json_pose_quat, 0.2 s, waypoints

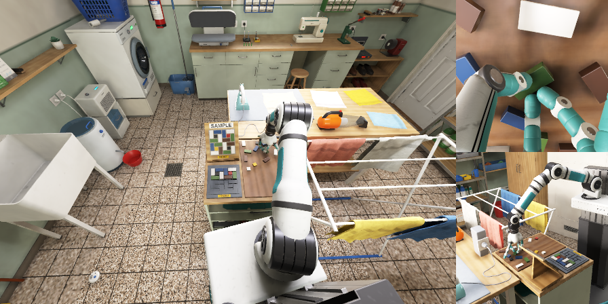R 651 -249 34, 0 0 -100, -36 93 0, 12, tips 0 -14 145, 109 -35 132, 7 12 146, -8 12 146, -109 -36 132. Base. Camera 17 167 885, 61 -15 -78, -24 -97 0
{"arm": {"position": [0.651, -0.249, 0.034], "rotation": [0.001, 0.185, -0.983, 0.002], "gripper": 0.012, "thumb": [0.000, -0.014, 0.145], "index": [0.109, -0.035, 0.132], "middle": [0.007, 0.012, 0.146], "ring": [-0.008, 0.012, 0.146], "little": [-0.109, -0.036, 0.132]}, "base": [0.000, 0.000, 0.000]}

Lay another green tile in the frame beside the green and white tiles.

{"arm": {"position": [0.651, -0.247, 0.037], "rotation": [0.001, 0.185, -0.983, 0.001], "gripper": 0.000, "thumb": [0.000, -0.008, 0.142], "index": [0.104, -0.033, 0.136], "middle": [0.004, 0.006, 0.143], "ring": [-0.005, 0.007, 0.143], "little": [-0.107, -0.035, 0.135]}}
